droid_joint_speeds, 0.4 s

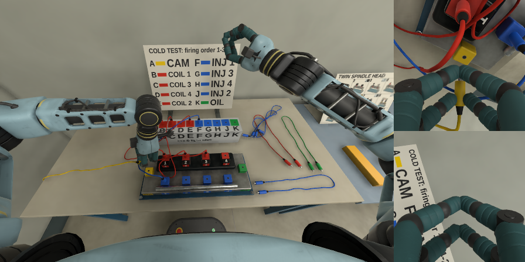R joints 64 62 -54 120 29 -20 76, 584 -119 1271, 79 60 10, 14 -35 93, 0, tips 19 -4 129, 19 6 130, -19 5 130, -19 -5 130. L joints 96 42 -104 120 95 -98 107, 352 179 965, -16 29 -94, -86 -50 0, 0, tips 19 5 130, 19 -6 130, -19 -10 131, -19 12 131. Torso joints 722. Base. Head -2 52. Camera 129 -3 1415, 61 -2 -79, -4 -100 0

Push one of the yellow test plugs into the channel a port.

[0.00, 0.00, 0.00, 0.00, 0.00, 0.00, 0.00, 1.00, 0.000, 0.000, 0.000, 0.000, 0.000, 0.000, 0.000, 0.000, 0.000, 0.000, 0.000, 0.000, -0.01, -0.01, 0.00, 0.00, 0.00, 0.00, 0.01, 1.00, 0.000, 0.000, 0.000, 0.000, 0.000, 0.000, 0.000, 0.000, 0.000, 0.000, 0.000, 0.000, 0.000, 0.000, 0.000, 0.000, 0.00, 0.00]
